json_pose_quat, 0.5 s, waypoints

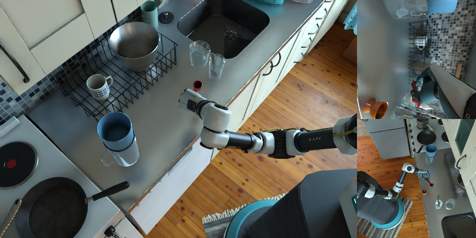R 446 -470 1043, -24 -69 -68, 95 -32 -1, 3, tips 15 35 124, 15 61 126, 7 45 66, -10 42 58, -22 41 53. Camera 527 117 1972, -2 -48 -88, -100 6 -1
{"arm": {"position": [0.446, -0.470, 1.043], "rotation": [0.230, 0.743, 0.537, -0.327], "gripper": 0.003, "thumb": [0.015, 0.035, 0.124], "index": [0.015, 0.061, 0.126], "middle": [0.007, 0.045, 0.066], "ring": [-0.010, 0.042, 0.058], "little": [-0.022, 0.041, 0.053]}}

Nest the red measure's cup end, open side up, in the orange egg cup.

{"arm": {"position": [0.400, -0.437, 0.990], "rotation": [0.196, 0.796, 0.461, -0.341], "gripper": 0.000, "thumb": [0.015, 0.044, 0.121], "index": [0.017, 0.052, 0.123], "middle": [0.007, 0.044, 0.063], "ring": [-0.010, 0.043, 0.057], "little": [-0.022, 0.042, 0.051]}}
